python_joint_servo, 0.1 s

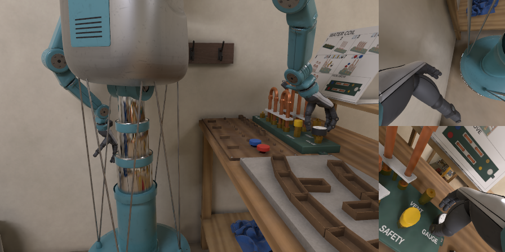R joints 3 78 -51 86 14 -37 110, 307 -606 838, 0 0 -100, 61 -79 0, 52, tips 16 13 124, 21 80 125, 4 80 125. L joints -26 15 -15 74 5 -37 17, 71 255 622, -52 0 -85, -85 0 52, 96, tips 15 12 123, 21 -106 124, 4 -106 125. Torso joints 437. Base. Camera -720 -690 1078, 83 50 -25, 52 -85 0
right.servo_j([0.053, 1.354, -0.886, 1.501, 0.250, -0.650, 1.927])
right.gripper.move(0.052)
right.move_thumb(0.016, 0.013, 0.124)
right.move_index(0.021, 0.080, 0.125)
right.move_middle(0.004, 0.080, 0.125)
left.servo_j([-0.456, 0.255, -0.264, 1.293, 0.086, -0.652, 0.292])
left.gripper.move(0.096)
left.move_thumb(0.015, 0.012, 0.123)
left.move_index(0.021, -0.106, 0.124)
left.move_middle(0.004, -0.106, 0.125)
torso.move(0.437)
base.move(0.000, 0.000, 0.000)

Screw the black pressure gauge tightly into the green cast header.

right.servo_j([0.029, 1.366, -0.884, 1.527, 0.224, -0.659, 1.967])
right.gripper.move(0.050)
right.move_thumb(0.016, 0.014, 0.124)
left.servo_j([-0.454, 0.254, -0.265, 1.293, 0.087, -0.653, 0.292])
base.move(0.000, 0.000, -0.001)
